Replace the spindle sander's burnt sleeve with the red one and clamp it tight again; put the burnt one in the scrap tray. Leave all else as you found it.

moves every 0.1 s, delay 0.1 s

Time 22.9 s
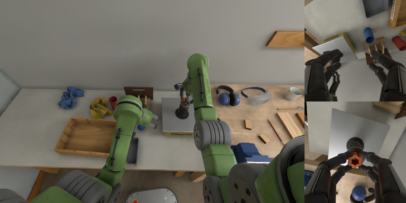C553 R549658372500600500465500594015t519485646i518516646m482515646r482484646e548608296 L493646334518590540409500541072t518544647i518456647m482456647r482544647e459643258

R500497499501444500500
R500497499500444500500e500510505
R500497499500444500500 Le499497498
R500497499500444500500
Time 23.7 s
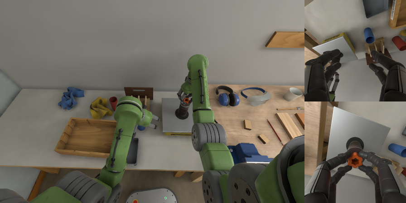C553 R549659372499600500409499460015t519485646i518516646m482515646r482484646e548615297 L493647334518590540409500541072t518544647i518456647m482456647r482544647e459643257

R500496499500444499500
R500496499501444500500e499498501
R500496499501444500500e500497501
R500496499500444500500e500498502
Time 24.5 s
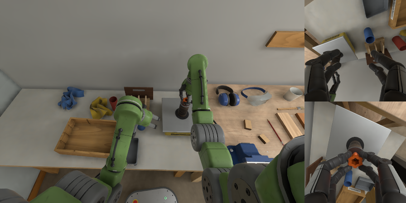C553 R549658372500600500545500411015t519485646i518516646m482515646r482484646e548618298 L493646333518590540409500541072t518544647i518456647m482456647r482544647e459643257

R500496499500487500500
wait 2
Rt499517492i501473487m501474488r501527487
Rt500506498i500490497m500491497r500510497
Rt500499500i500501500m500501500r500499500
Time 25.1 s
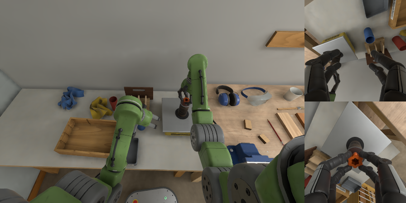C553 R549658372500600500562500422015t519485646i518516646m482515646r482484646e548619298 L493646333518590540409500541072t518544647i518456647m482456647r482544647e459643257

Rt500499500i500501500r500499500
Rt500499499i500501499m500501499r500499499
Rt500498499i500501499m500501499r500499499
Rt500494500i500506500m500505500r500495500
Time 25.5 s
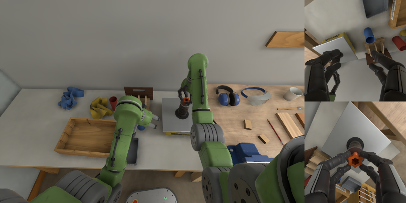C553 R549658372500600500562500422020t519483646i518519647m482518647r482481647e548618298 L493646334518590540409500541072t518544647i518456647m482456647r482544647e459643258

Rt499490501i500509500m500510500r500491500
Rt499492501
Rm500506500r500495500
Rm500502500r500499500
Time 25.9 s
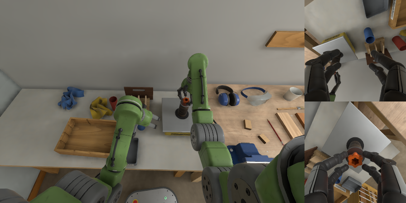C553 R549657372500600500562500422035t519474646i518526646m482526646r482474647e548618299 L493646334518590540409500541072t518544647i518456647m482456647r482544647e459643258

hold
R499499498500504500500
R499499499500522500500
R499499499500543500500
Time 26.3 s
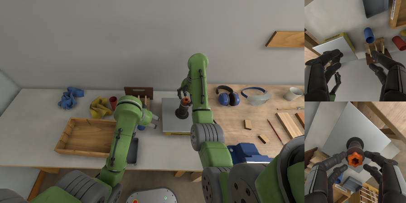C553 R549658372500600500558500418039t518473647i518528646m482528646r482472647e548618298 L493646334518590540409500541072t518544647i518456647m482456647r482544647e459643258

R500499499500554500500
R500500498500556500500
R499499498500556500500
R499499498500556499500
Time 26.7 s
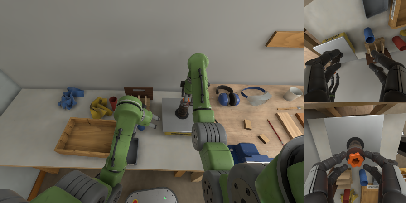C553 R549658372500600500485500401039t518473647i518528646m482528646r482473647e548615298 L493646334518590540409500541072t518544647i518456647m482456647r482544647e459643258

R499499499500556499500e500494500
R500499499500555500500
R499499499500556500500
R500500499500556500500
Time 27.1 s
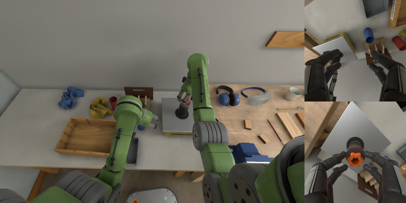C553 R549658372500600500418500443039t518473647i518528646m482528646r482473647e548612297 L493646334518590540409500541072t518544647i518456647m482456647r482544647e459643258

R499499499500556500500
R500499498500556500500
R499499498500556500500
R499500499500555500500
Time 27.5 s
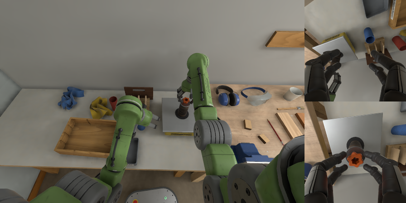C553 R549658372500600499402500520039t518473647i518528646m482528646r482473647e548607296 L493646334518590540409500541072t518544647i518456647m482456647r482544647e459643258

R499499499500556500500e500494500
R500499499500556500500
R500499499500556500500
R500499499500556500500
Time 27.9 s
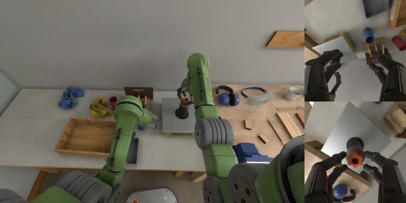C553 R549658372500600499447500585039t518473647i518528646m482528646r482473647e548604296 L493646334518590540409500541072t518544647i518456647m482456647r482544647e459643258

R499499498501556500500
R499499498501556500500
R499499498500556500500e500495501
R500499499500556500500e500499502
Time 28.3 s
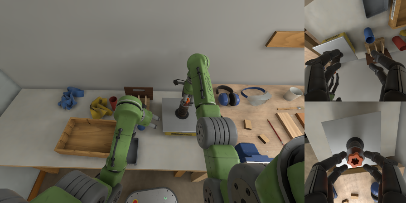C553 R549658372500600500526500597039t518473647i518528646m482528646r482473647e548600295 L493646334518590540409500541072t518544647i518456647m482456647r482544647e459643258

R500499499500556500500e500500502
R499500499500556500500e500501501
R499499499500556500500
R499499498500552500500e500501501
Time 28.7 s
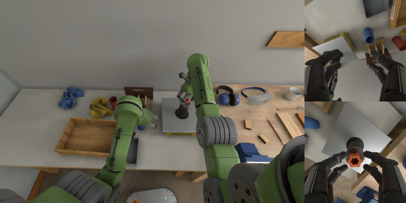C553 R549658372500600500588500548039t518473647i518528646m482528646r482473647e548599295 L493646334518590540409500541072t518544647i518456647m482456647r482544647e459643258

R499499498500533500500 Le499497499
R499500498500513500500
hold
hold
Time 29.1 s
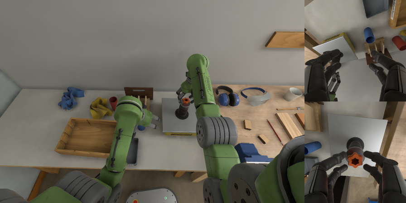C553 R549659372500600500600500510039t518473647i518528646m482528646r482473647e548600295 L493647334518590540409500541072t518544647i518456647m482456647r482544647e459643257

Rt500503500i500498500m500498500r500503500
R500499499t500505500i500496500m500496500r500505500
Rm500496500r500505500
Rt500505500i500496500m500496500r500505500
Rt500505500i500496500m500496500r500505500
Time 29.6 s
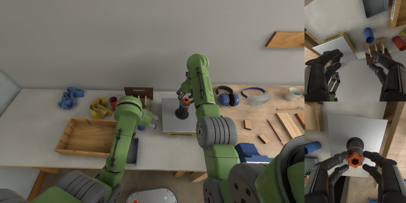C553 R549659372500600500600500510032t518477646i518525646m482525646r482476647e548600295 L493647334518590540409500541072t518544647i518456647m482456647r482544647e459643257

Rt500505500i500496500m500496500r500505500
Rt500505500i500496500m500496500r500505500
Rt500499500i500496500m500496500r500505500
R500499499500496500500t500499500i500496500m500496500r500500499
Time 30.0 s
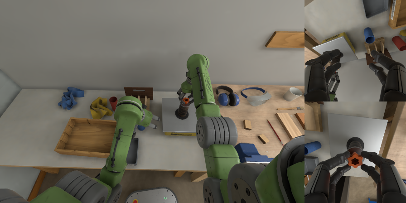C553 R549659372500600500599500510023t518482647i518520646m482521646r482481647e548600295 L493647334518590540409500541072t518544647i518456647m482456647r482544647e459643257

R500499499500477500500i500496501m500496501r500499500e500507502
R500499499500457500500t500502500i500499500m500499500r500503499
R500499499500446500500t500511496i500486494m500487495r500517494
R499499499500444500500t500520491i500473486m500475487r500531486
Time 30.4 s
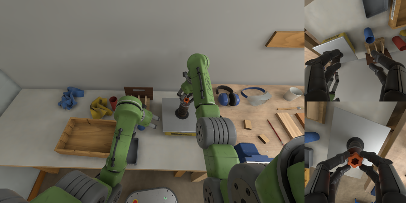C553 R549658372500600500592500540022t518481647i518519647m482517647r482480647e548601295 L493646334518590540409500541072t518544647i518456647m482456647r482544647e459643258

R499499499501444500500t500525488i500466481m500468482r500538480
R499498499501444500500t500523489
R500497499500444500500e500511503
R500497499500444500500t499521489r500535481 Le500498499
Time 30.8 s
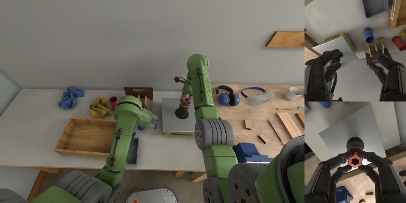C553 R549658372500600500534500594016t519485645i518517646m482515645r482483646e548605295 L493646334518590540409500541072t518544647i518456647m482456647r482544647e459643258

R500497499500444500500i500467483
R500497499501444500500
R499497499501444500500
R500497499500444500500e500510505
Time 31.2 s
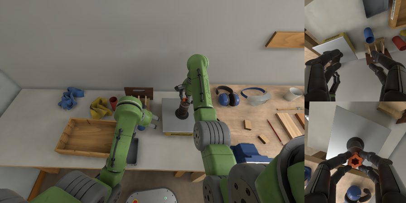C553 R549659372500600500455500589016t519485645i518517646m482515645r482483646e548609295 L493647334518590540409500541072t518544647i518456647m482456647r482544647e459643257

R500497499500444500500i500466482
R500497499500444500500
R499497499500444500500
R499497499500444500500
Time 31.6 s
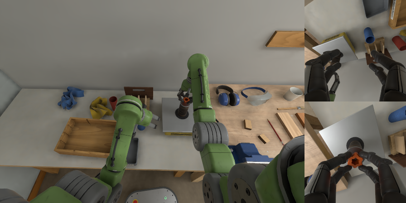C553 R549658372500600500404500529016t519485645i518517646m482515645r482483646e548613297 L493646334518590540409500541072t518544647i518456647m482456647r482544647e459643258

R500497499500444500500
R500497499500444500500
R500497499501444500500
R500497499501444500500
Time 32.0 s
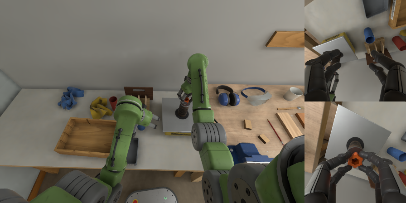C553 R549658372500600499413500451016t519485645i518517646m482515645r482483646e548615298 L493646334518590540409500541072t518544647i518456647m482456647r482544647e459643258

R500497499500444500500e500501502
R500496499500444500500
R500496499500444500500e500499502
R500496499500444500500e500498501
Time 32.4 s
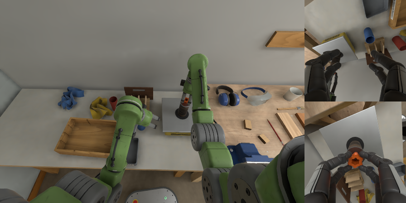C553 R549658372500600499476499403016t519485645i518517646m482515645r482483646e548618298 L493647334518590540409500541072t518544647i518456647m482456647r482544647e459643257

R500496498501444500500e500499501
R500496499501447500500
R500496499500466500500
R500496499500487500500
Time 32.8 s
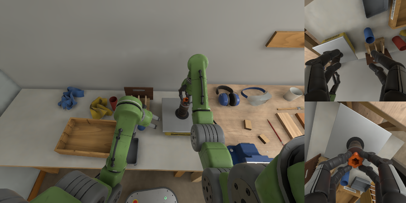C553 R549658372500600500553500415016t519485645i518517646m482515645r482483646e548618298 L493647333518590540409500541072t518544647i518456647m482456647r482544647e459643257

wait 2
Rt500516493i500474488m500476489r500527487
Rt500505498i500490497m500491497r500510497
Rt500499500i500501500m500501500r500499500
Rt500499500i500501500r500499500
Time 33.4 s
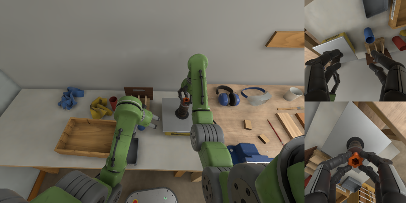C553 R549658372500600500562500422016t519485646i518518646m482516646r482483646e548619298 L493647333518590540409500541072t518544647i518456647m482456647r482544647e459643257

Rt500499499i500502499m500501499r500499499
Rt500498499i500501499m500501499r500499499
Rt500494500i500505500m500505500r500495500
Rt500491501i500508501m500509501r500491500
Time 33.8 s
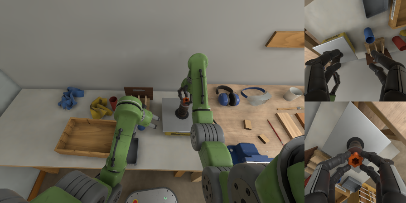C553 R549657372500600500562500422021t519483645i518520646m482518646r482480647e548618299 L493647334518590540409500541072t518544647i518456647m482456647r482544647e459643258

Ri500507501m500509501
R499500498t499495501m500506501r500495500
Rm500502500r500499500
hold
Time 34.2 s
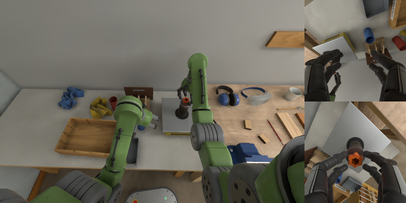C553 R549657372500600500562500421037t519474646i518527647m482527647r482472647e548618299 L493647334518590540409500541072t518544647i518456647m482456647r482544647e459643257

R499499499500504500500t500499500
R499499499500523500500
R500499499500543500500
R500499498500554499500
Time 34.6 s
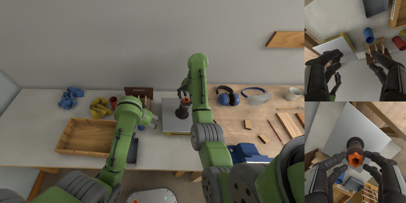C553 R549658372500600500551500414038t518473646i518527647m482527646r482472647e548618299 L493647334518590540409500541072t518544647i518456647m482456647r482544647e459643258

R500499498500557499500
R499499498500557500500
R499499499500556500500
R499499499500556500500e500494500
